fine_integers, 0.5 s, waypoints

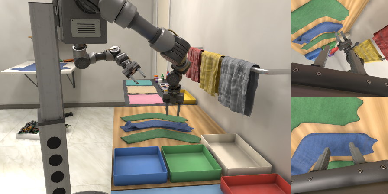R 511 -93 74, 5 9 -99, 82 -57 -2, 50. L 427 186 222, 30 -81 -50, 73 -14 67, 50. Base. Camera -136 -1211 537, 38 88 -28, 92 -39 1
51138,-9335,7386,-27261,-14253,-1296,4996,42701,18560,22157,18186,10490,-2045,5008,0,0,0

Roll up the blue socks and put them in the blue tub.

40415,5086,6582,-22349,-20368,-5348,4996,42613,18583,22118,18181,10489,-2045,5008,0,0,-2
